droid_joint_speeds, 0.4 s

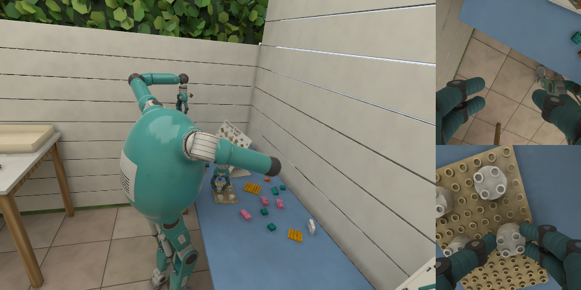R joints 70 40 -86 122 63 -80 -37, 281 -67 38, 0 1 -100, -72 70 1, 23, tips 0 -20 145, 12 20 146, -12 21 146. L joints 81 110 -66 109 -70 92 -70, 338 468 334, 0 0 -100, 0 -100 0, 50, tips 0 34 146, 12 -33 147, -12 -33 147. Torso joints 486. Base. Camera -466 -864 827, 60 68 -42, 78 -62 9

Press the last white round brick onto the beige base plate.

[-0.03, -0.02, -0.03, -0.04, -0.04, 0.03, -0.03, 0.94, 0.000, 0.000, 0.000, 0.000, 0.000, 0.000, 0.000, 0.000, 0.000, 0.00, 0.00, 0.00, 0.00, 0.00, 0.00, 0.00, 0.60, 0.000, 0.000, 0.000, 0.000, 0.000, 0.000, 0.000, 0.000, 0.000, 0.000, 0.000, 0.000, 0.000]
